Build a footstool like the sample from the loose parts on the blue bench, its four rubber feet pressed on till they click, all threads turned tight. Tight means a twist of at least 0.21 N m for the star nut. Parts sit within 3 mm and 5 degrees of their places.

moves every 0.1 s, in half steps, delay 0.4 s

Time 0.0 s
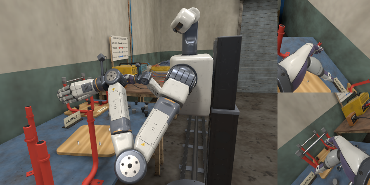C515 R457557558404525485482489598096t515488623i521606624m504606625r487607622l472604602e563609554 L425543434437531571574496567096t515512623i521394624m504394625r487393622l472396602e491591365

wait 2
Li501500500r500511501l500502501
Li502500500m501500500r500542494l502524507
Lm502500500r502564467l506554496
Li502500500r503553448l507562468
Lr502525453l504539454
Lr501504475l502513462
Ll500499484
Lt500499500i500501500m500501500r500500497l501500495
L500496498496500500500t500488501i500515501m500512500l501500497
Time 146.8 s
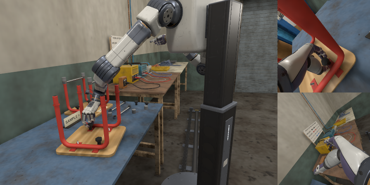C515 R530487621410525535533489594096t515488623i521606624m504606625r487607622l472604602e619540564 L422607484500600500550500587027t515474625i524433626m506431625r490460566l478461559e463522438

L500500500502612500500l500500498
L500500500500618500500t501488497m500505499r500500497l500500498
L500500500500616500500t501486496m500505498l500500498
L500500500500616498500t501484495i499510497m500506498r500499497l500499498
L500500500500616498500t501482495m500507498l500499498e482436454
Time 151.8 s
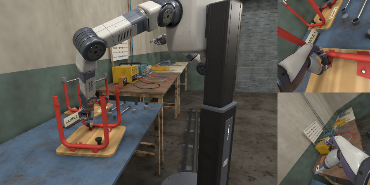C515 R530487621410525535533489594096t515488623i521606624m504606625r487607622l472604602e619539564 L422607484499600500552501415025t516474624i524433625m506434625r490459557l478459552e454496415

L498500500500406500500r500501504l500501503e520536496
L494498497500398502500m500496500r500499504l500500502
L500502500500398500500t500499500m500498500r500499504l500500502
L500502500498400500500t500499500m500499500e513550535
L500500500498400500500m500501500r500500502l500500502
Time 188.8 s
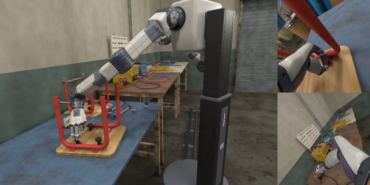C515 R543487659410525535533489594096t515488623i521606624m504606625r487607622l472604602e632539602 L416606446500600500484500599025t515473624i524433625m506434625r490460563l479461557e480514451

L500498500500598500500r500499497l500500498
L500498500500594498500
L500498500500568498500
L500500500502534500500t500487497m500506498r500499499l500499499
Lt500495499i500503499m500503499
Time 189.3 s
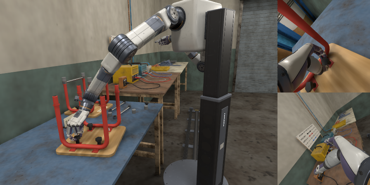C515 R543487659410525535533489594096t515488623i521606624m504606625r487607622l472604602e632540602 L416606446500600500563500578024t516473624i524433625m506434625r490460559l479460554e483500435

L500500502500504500500t500501500i500499500m500499500r500500501l500500501
L500500502t500503500i500497500m500497500r500501501l500501501
Lt500505500i500495500m500495500
L500500500500472500500t499506500i500494500m500494500r500500502l500501502
L498500500500436500500i500497500m501495500r500500502l501502503
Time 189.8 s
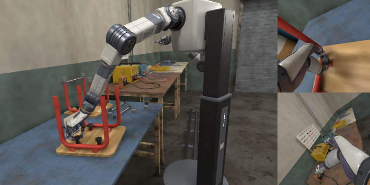C515 R543487659410525535533489594096t515488623i521606624m504606625r487607622l472604602e632540602 L417606445500600500592500540025t516473624i524432625m506433625r491458557l479459552e483492431

L500500500500412500500r499499504l500500505
L500500500500404500500m500499500r499500504l500500504e503558534
L502500500500404500500l500500502
L500500500500404500500r500500502l500500502
L502502500500406500500r500500502
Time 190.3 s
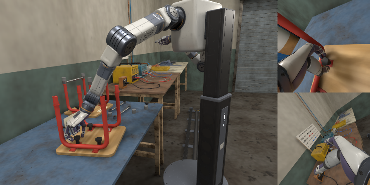C515 R543487659410525535533489594096t515488623i521606624m504606625r487607622l472604602e632540602 L416606446500600500582500557038t515479624i524426625m506427625r491459560l479461554e483495432

L500500500498406500500t500497500i500502500m500503500r500501503
L500500500498404498500t500496500i500504500m500505500l501500501
L500500502500406498500t500496500
L502502502500436500500t500496500i500504500m500505500
L502502502498472500500i500504500m500505500
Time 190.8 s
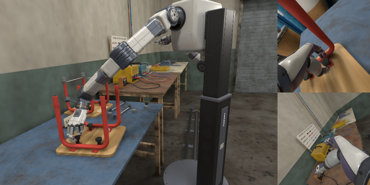C515 R543487659410525535533489594096t515488623i521606624m504606625r487607622l472604602e632539602 L416606445499600501513499599039t515480624i524426625m506426625r490459564l478461559e483510443

L502500498t500497500
Lt500502500i500504500m500505500
Lt500496499i500501500m500502499r500500499
L498500498500514500500t501489497i499503499m500504498r500500497l500499498
L498500500500548500500t501481495i499505498m500505497l501500497e521488440
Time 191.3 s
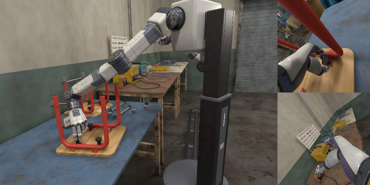C515 R542487659410525535533489594096t515488623i521606624m504606625r487607622l472604602e632539602 L416607446500600501452499588029t515476624i524432625m506432625r490460566l479461560e476517462

L498498498500578500500t501487497i499504499m500504498r500500497
L500498498500600500500i499505499m500505498r500500497l501500497
L498498498500612500500t501487497i499506499m500506498r500500497
L498498498500618500500t501485496i499507498r500500497l500500498
L498498498500616500500m500506498r500500497l500500498
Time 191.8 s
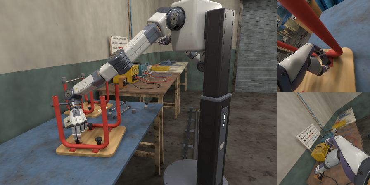C515 R542487659410525535533489594096t515488623i521606624m504606625r487607622l472604602e632539602 L416607446500600500464500593025t515474624i523433625m506434625r490460564l479461558e478516458

L498498500502618500500t500485496l500500498
L500498500502616500500r500499497l500499498e491424461
L502498502500584498500
L502498502500542498500t500487497i500505499m500505498
Lt500495499i500503499m500502499r500500501
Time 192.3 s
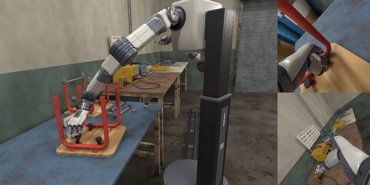C515 R543487659410525535533489594096t515488623i521606624m504606625r487607622l472604602e632539602 L416607445500600500554500584025t516474624i523433625m506435625r490460560l479461554e483503436

L500498502502504500500t500502500i500501500m500500499r500501501l500501501
L500500502500504500500t500504500i500498500m500498500
L500500502500502500500t500506500i499496500m500496500
L500500500500472502500t500504500
L498500498500434502500t500502500i500498500
